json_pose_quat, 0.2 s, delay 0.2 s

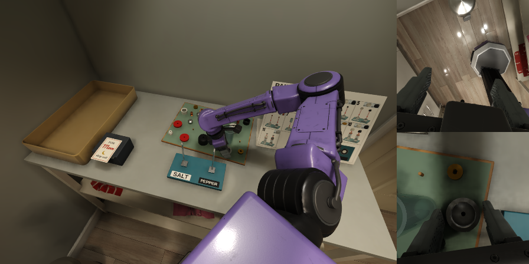R 348 -449 39, -27 -31 -91, -75 66 0, 59. L 364 434 458, 0 0 -100, 0 -100 0, 94. Base. Head -43 50. Camera 107 -53 681, 47 -45 -76, -69 -73 0
{"right": {"position": [0.348, -0.449, 0.039], "rotation": [0.190, 0.403, -0.891, 0.086], "gripper": 0.059}, "left": {"position": [0.364, 0.434, 0.458], "rotation": [0.000, -1.000, 0.000, 0.000], "gripper": 0.094}, "base": [0.000, 0.000, 0.000], "head": [-0.755, 0.864]}

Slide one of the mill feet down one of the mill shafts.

{"right": {"position": [0.348, -0.449, 0.030], "rotation": [0.187, 0.404, -0.892, 0.085]}}
